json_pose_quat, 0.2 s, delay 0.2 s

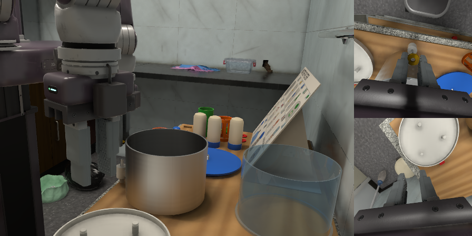R 435 -388 203, 0 0 -100, 39 92 0, 28. L 315 -91 130, 0 0 -100, 1 100 0, 23. Base. Camera 636 -704 375, -28 92 -27, 95 30 4
{"right": {"position": [0.435, -0.388, 0.203], "rotation": [0.002, 0.199, 0.980, -0.001], "gripper": 0.028}, "left": {"position": [0.315, -0.091, 0.130], "rotation": [0.002, -0.007, -1.000, -0.001], "gripper": 0.023}, "base": [0.000, 0.000, 0.000]}

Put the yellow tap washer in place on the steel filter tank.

{"right": {"position": [0.434, -0.388, 0.203]}, "left": {"position": [0.315, -0.091, 0.127], "rotation": [0.001, -0.006, -1.000, -0.001], "gripper": 0.014}}
